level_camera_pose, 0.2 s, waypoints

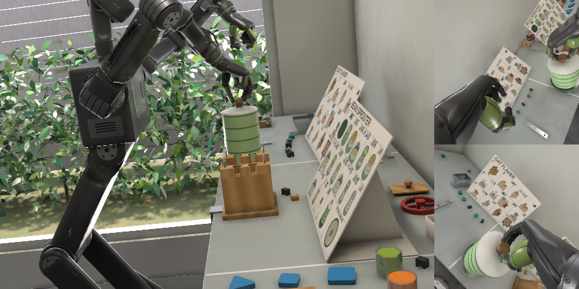R 26 329 1776, 0 100 1, 98 0 21, 22, tips 15 27 125, 24 64 125, 7 64 125, -10 43 56, -22 42 51. L 69 207 2019, -1 100 0, -84 -1 55, 14, tips 17 -27 106, 17 -67 107, 7 -43 74, -10 -40 66, -21 -39 59. Base. Camera 583, -3 26 97, 99 13 0
R507582694500600501598500521022t500500500i500500500m500500500r500500500l500500500 L517552755499600500416499555014t500500500i500500500m500500500r500500500l500500500 B500500500

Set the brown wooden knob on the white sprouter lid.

R506584694499600499598501479007t503532488i498486495m499484493l501499501 Lt501501499
